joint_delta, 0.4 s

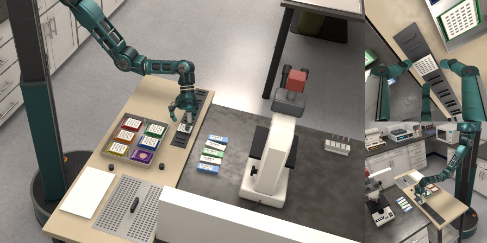R joints 31 36 68 -33 -82 -124, 500 -325 951, 0 0 -100, -2 100 0, 68, tips 0 -42 152, 37 21 153, -36 21 153. Torso joints 775. Base. Camera 94 -1601 2136, 22 71 -66, 97 -23 8

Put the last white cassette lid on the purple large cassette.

R496508484498508510501t500500500i501500500m500500500 B500500500
